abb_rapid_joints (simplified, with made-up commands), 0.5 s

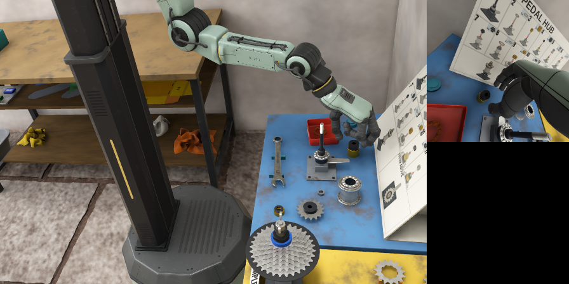R joints 25 12 78 4 -52 -6, 626 -217 898, 1 0 -100, 94 -34 1, 48, tips 19 22 148, 31 90 150, 8 90 150, -14 48 80. Torso joints 839. Base. Camera 491 -1179 1679, -20 76 -62, 98 14 -14
MoveAbsJ [24.7,12.0,78.0,3.9,-52.3,-6.2], v10, fine, tool0;
g_MoveTo 48.2;
Set_thumb [19.1,22.5,148.4];
Set_index [30.8,89.7,149.8];
Set_middle [8.0,89.9,149.9];
Set_ring [-13.5,48.4,79.7];
Set_torso [838.7];
Set_base [0.0,0.0,0.0];

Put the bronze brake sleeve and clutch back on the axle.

MoveAbsJ [22.3,12.5,72.0,2.3,-46.7,-3.4], v80, fine, tool0;
g_MoveTo 48.6;
Set_thumb [19.2,22.3,148.4];
Set_index [30.7,90.3,149.8];
Set_middle [8.0,90.7,149.8];
Set_ring [-13.5,48.3,79.1];
Set_base [-0.1,0.0,0.0];
